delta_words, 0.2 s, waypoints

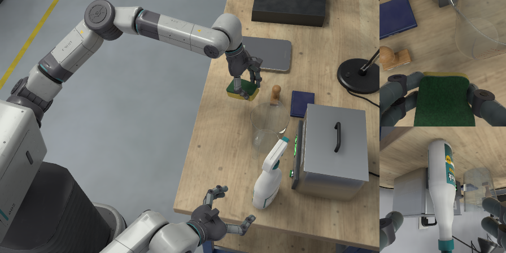R 51 903 355, 63 50 59, -68 0 73, 84, tips 0 -51 145, 12 50 147, -12 50 147. L 130 931 770, 34 92 -20, -58 4 -81, 40, tips 0 29 147, 12 -27 147, -12 -28 147. Camera 1070, -6 83 56, 100 8 0

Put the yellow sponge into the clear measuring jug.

R right 1 down 1 tipaway 0 open 1t500500500i500500500m500500500 L right 19 up 50 near 37 tipnear 5 ccw 7 tipright 10 close 15t500495499i500504499m500506499
